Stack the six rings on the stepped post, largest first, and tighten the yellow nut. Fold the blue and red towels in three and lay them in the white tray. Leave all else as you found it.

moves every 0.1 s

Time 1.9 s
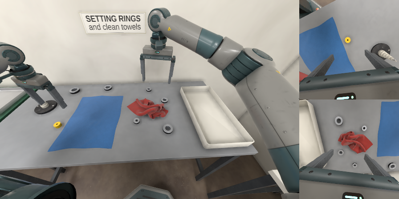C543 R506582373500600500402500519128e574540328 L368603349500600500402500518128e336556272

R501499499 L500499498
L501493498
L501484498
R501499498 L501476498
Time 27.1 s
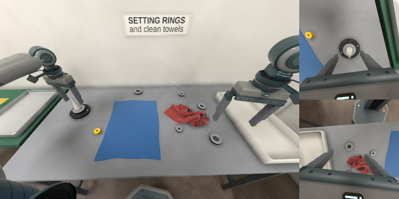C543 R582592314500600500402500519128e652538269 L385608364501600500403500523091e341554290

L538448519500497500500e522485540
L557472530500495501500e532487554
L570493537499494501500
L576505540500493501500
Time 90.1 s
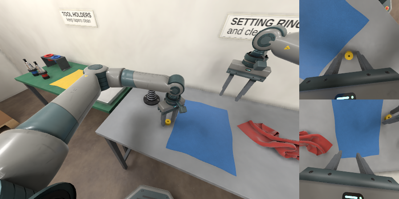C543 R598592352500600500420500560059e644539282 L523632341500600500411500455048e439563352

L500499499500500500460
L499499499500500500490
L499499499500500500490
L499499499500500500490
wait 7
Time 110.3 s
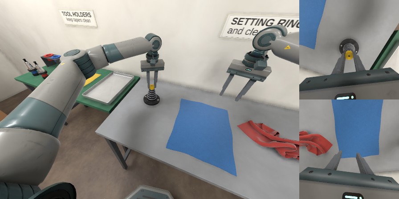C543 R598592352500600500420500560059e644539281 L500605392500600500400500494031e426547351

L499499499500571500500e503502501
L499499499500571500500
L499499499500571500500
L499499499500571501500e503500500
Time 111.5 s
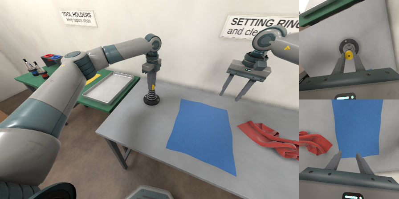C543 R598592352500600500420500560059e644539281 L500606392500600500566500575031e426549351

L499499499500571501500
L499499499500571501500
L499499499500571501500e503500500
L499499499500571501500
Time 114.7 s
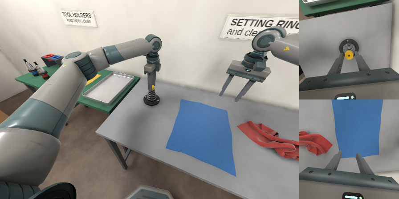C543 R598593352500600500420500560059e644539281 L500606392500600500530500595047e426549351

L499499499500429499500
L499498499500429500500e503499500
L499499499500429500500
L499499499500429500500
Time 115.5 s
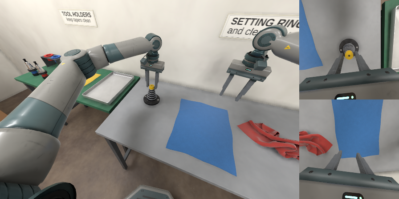C543 R598592352500600500420500560059e644539281 L500605392499600500405499531047e426547351

L499499499500429499500e501499500
L499499499501429499500
L499499499500429500500
L499499498500429500500
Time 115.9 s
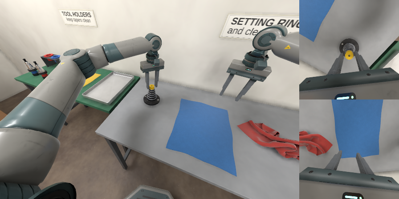C543 R598592352500600500420500560059e644539281 L500605392500600500407500463047e426547351

L499499499500429500500
L499499499500429500500e502499500
L499500499500441500500
L499500499501462500500
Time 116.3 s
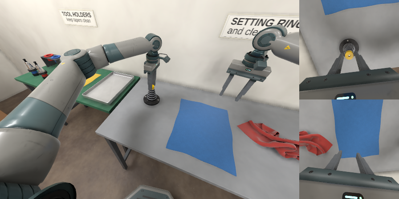C543 R598592352500600500420500560059e644539281 L500605392499600500467500405047e426547351

hold
hold
L499499499500498499500
hold
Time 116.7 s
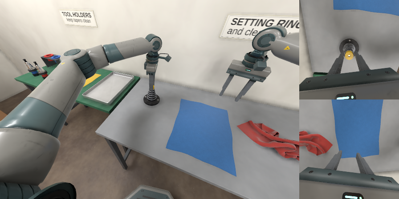C543 R598592352500600500420500560059e644539281 L500606392499600500483500401047e426547351

L499499499500500499460
L499499499500500500460
L499499499500500500469
hold
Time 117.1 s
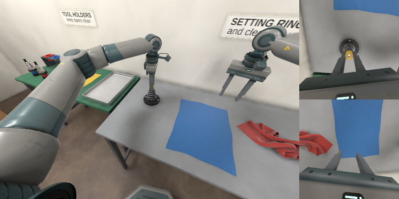C543 R598592352500600500420500560059e644539281 L500606392500600500483500401031e426547351

L499499499500512500500
L499499499500533500500
L499499499500552500500
L499499499500564500500e502500500
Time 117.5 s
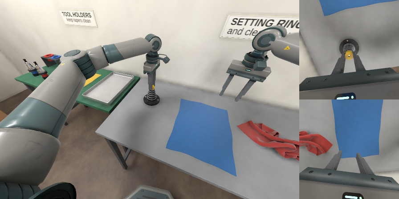C543 R598592352500600500420500560059e644539281 L500606392500600500457500410031e426548351

L499499499500568500500
L499499499500570500500
L499499499500571500500
L499499499500571501500
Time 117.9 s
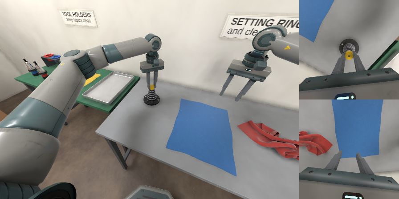C543 R598592352500600500420500560059e644539281 L500606391500600500404500474031e425548351

L499499499500571501500e503501500
L499499499500571501500
L499499499500571501500
L499499499500571501500
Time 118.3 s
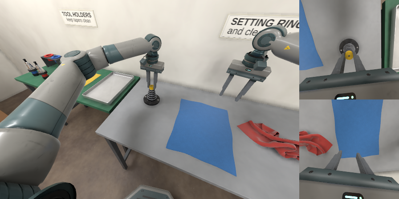C543 R598592352500600500420500560059e644539281 L500606391500600500413500549031e425548351

L499499499500571501500e503501500
L499499499500571501500
L499499499500571500500
L499499499500571500500e505500501
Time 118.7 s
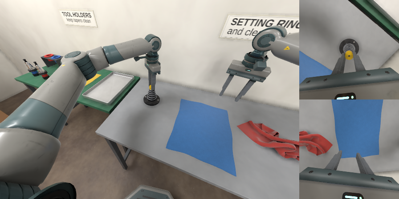C543 R598592352500600500420500560059e644539281 L500606391500600500473500596031e426549351

L499499499500571500500
L499499499500571500500
L500499499500571500500
L500499499500571500500e503499500
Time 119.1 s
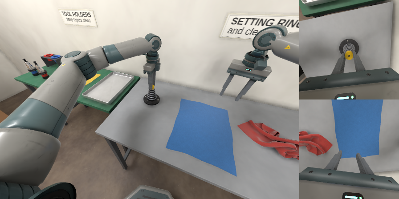C543 R598592352500600500420500560059e644539281 L500605392500600500549500587031e426549351

L500499499500571500500
L499499499500571500500
R499499499 L499499499500571500500
L499499499500571500500
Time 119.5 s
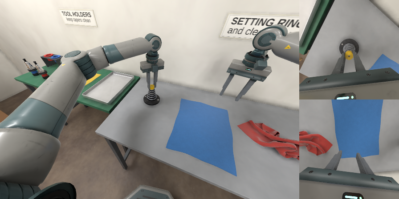C543 R598591352500600500420500560059e644539281 L500605392500600500596500527031e426548351

L499499499500571500500e504500501
L499499499500571500500
L499499499500571500500
L499498499500571500500
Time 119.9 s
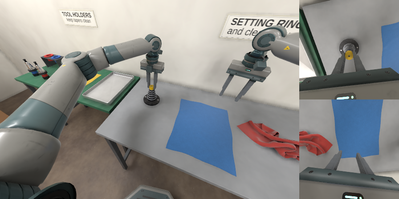C543 R598592352500600500420500560059e644539281 L500606392500600500587500451031e426549351

L499498499500560500500
L499498499500539500500
hold
hold
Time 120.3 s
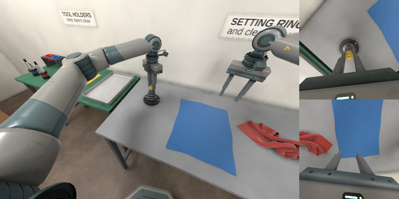C543 R598592352500600500420500560059e644539281 L500606392500600500558500419031e426550351

hold
hold
L499498499500500500516
hold
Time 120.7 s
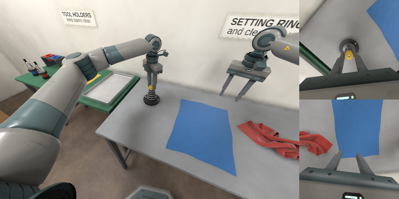C543 R598592352500600500420500560059e644539281 L500606392500600500558500418047e426550351

hold
hold
L499500499500497500500
L499500499500479500500e502498500
L499500499500457500500
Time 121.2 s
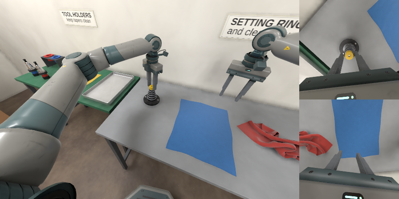C543 R598592352500600500420500560059e644539281 L500606392500600500562500422047e426550351

L499499499501440500500
L499499499501433500500e502498500
L499499499501431500500
L499499499500430500500
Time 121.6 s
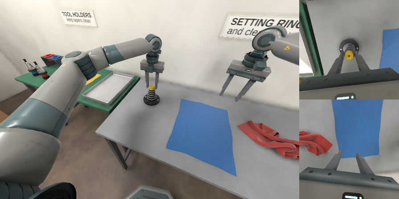C543 R598592352500600500420500560059e644539281 L500606392500600500598501479047e426549351

L499498499500429499500
L499499499500429499500e501499500
L499499499500429500500
L499499499500429500500
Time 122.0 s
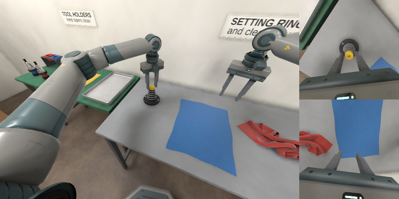C543 R598592352500600500420500560059e644539281 L500606392500600500584500554047e426548351

L499499499500429500500
L499499499501429500500
L499499499500429500500e502500500
L499499499500429500500
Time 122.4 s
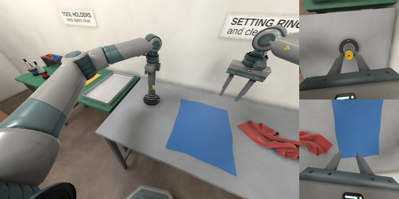C543 R598592352500600500420500560059e644539281 L500606392500600500521500598047e426549351

L499499499500429500500
L499499499500429500500
L499499499500429500500e502500500
L499499499500429500500
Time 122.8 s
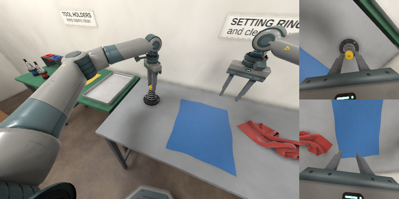C543 R598592352500600500420500560059e644539281 L500606392500600500446500584047e426549351

L499499499501429500500
L499499499501429500500e502500500
L499499499501429499500
L499499499500429499500e501499500
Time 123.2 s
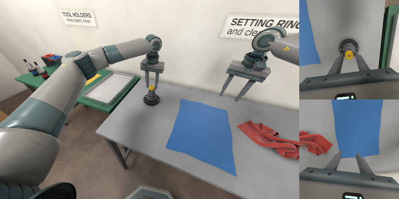C543 R598592352500600500420500560059e644539281 L500606392499600501402499521047e426549351

L499499499500429499500
L499499499500429499500
L499499499500429500500e503499500
L499499499500429500500
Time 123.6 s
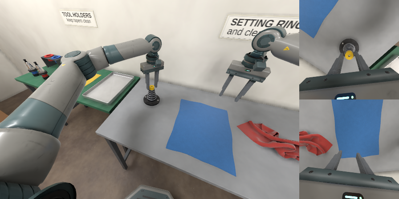C543 R598592352500600500420500560059e644539281 L500606392500600500416500446047e426548351

L499499499500429500500
L499499499500433500500e503498500
L499500499500451499500
hold
